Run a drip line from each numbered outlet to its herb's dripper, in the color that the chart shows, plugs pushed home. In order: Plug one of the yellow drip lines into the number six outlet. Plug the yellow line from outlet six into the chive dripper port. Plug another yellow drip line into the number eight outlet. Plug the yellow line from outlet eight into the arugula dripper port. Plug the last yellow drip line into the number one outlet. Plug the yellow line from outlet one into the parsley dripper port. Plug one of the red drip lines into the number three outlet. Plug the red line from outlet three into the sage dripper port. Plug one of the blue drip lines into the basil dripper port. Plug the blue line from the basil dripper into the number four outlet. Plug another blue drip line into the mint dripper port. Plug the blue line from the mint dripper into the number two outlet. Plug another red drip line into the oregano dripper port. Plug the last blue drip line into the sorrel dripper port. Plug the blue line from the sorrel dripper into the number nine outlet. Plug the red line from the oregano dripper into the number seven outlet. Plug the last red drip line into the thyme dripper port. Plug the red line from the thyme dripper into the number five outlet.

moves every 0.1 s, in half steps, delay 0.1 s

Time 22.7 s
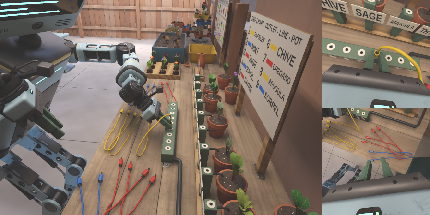C529 R439575354541589521545500411027e365565302 L512625433573568492490500401013e457572511

L500504500
L498496501
L498494501
hold
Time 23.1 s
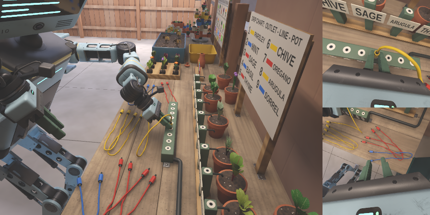C529 R439575354541589521545500411027e365565302 L512625433571570492489500401013e457570511

hold
hold
L497494499500500500511
hold
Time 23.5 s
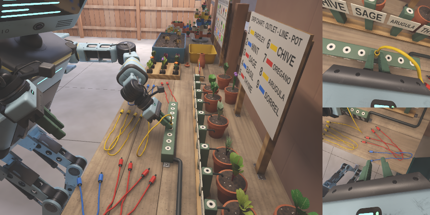C529 R439575354541589521545500411027e365565302 L512625433571570492489500401013e457570511

hold
hold
L496496501
L488490502
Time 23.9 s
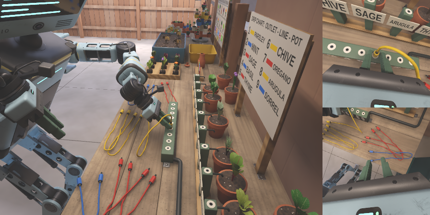C529 R439575354541589521545500411027e365565302 L512624433571570492489500401024e457570511

L475476503
L463458504
L452448508504502500500e497458510
L447446514512504504500
